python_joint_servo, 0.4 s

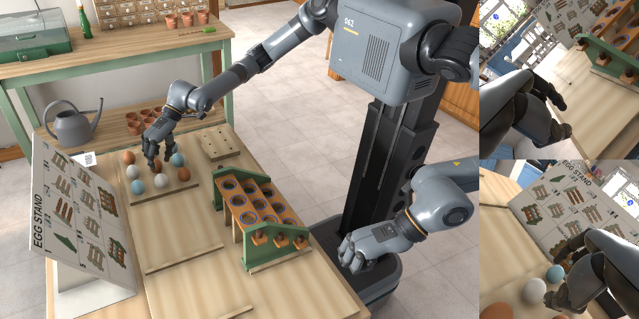R joints 27 39 -33 89 38 -42 13, 689 -192 117, 21 11 -97, 89 39 24, 29, tips 16 15 123, 26 77 125, 6 44 75, -13 40 66. L joints -41 73 13 130 60 -33 7, 431 389 155, 13 -3 -99, -94 32 -13, 10, tips 17 -27 123, 25 -64 125, 6 -44 75, -13 -40 66. Torso joints 739. Base. Camera 840 681 812, -34 -69 -63, -89 45 -2
right.servo_j([0.476, 0.678, -0.571, 1.549, 0.665, -0.728, 0.220])
right.gripper.move(0.029)
right.move_thumb(0.016, 0.015, 0.123)
right.move_index(0.026, 0.077, 0.125)
right.move_middle(0.006, 0.044, 0.075)
right.move_ring(-0.013, 0.040, 0.066)
left.servo_j([-0.711, 1.267, 0.232, 2.270, 1.042, -0.574, 0.127])
left.gripper.move(0.010)
left.move_thumb(0.017, -0.027, 0.123)
left.move_index(0.025, -0.064, 0.125)
left.move_middle(0.006, -0.044, 0.075)
left.move_ring(-0.013, -0.040, 0.066)
torso.move(0.739)
base.move(0.000, 0.000, 0.000)

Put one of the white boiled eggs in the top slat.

right.servo_j([0.493, 0.679, -0.594, 1.478, 0.731, -0.657, 0.129])
left.servo_j([-0.710, 1.267, 0.231, 2.269, 1.042, -0.574, 0.127])
left.move_thumb(0.018, -0.027, 0.123)
left.move_index(0.025, -0.065, 0.125)
left.move_ring(-0.013, -0.040, 0.067)
